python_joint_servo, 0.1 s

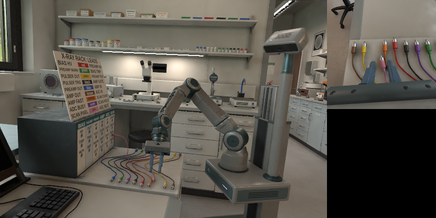R joints 45 46 72 116 -24 26 -42, 536 190 41, 18 59 -79, 96 -29 0, 27. Torso joints 301. Base. Camera 711 1079 439, -21 -97 -15, -98 21 6
arm.servo_j([0.788, 0.802, 1.256, 2.031, -0.424, 0.449, -0.726])
arm.gripper.move(0.027)
torso.move(0.301)
base.move(0.000, 0.000, 0.000)

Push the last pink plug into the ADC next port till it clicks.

arm.servo_j([0.794, 0.834, 1.259, 2.017, -0.441, 0.487, -0.768])
arm.gripper.move(0.022)
